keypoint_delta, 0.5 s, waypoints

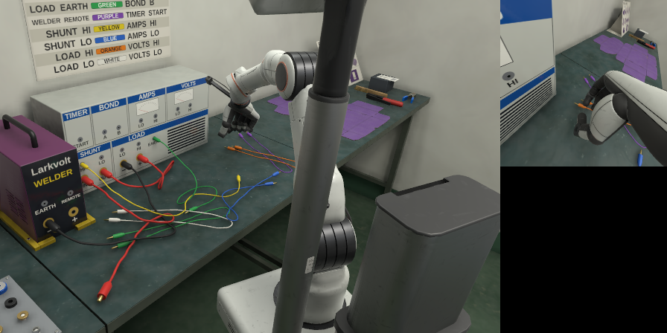R -41 630 1362, -32 95 6, 42 8 90, 9, tips 24 45 155, 25 89 157, 9 62 105, -14 57 94, -31 55 84. Base. Camera 717, 4 49 87, 100 -8 0

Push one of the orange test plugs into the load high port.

R574546548507502510509497519t500499500i500500500m500500500r500500500l500500500 B500500500
